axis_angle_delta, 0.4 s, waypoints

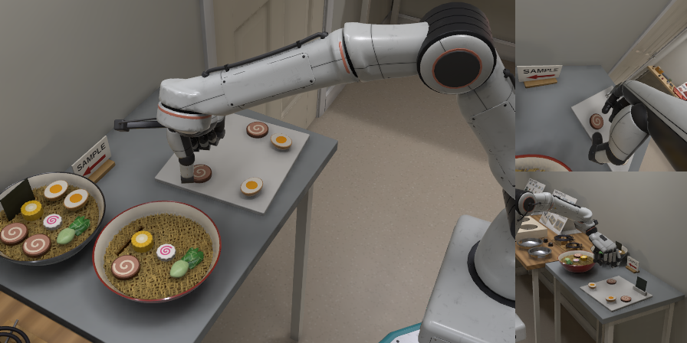R 713 76 89, 2 0 -100, 47 -88 1, 31, tips 22 30 159, 23 103 159, 9 62 105, -14 57 94, -31 55 84. Camera 176 836 955, 32 -64 -70, -90 -44 -1

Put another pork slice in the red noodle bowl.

position: 0.4 -4.6 -3.6; rotation: -0.07 0.03 -1.00 7.9; gripper: 3.1; thumb: 0.0 0.0 0.0; index: 0.0 0.0 0.0; middle: 0.0 0.0 -0.1; ring: 0.0 0.0 0.0; little: 0.1 0.0 0.0
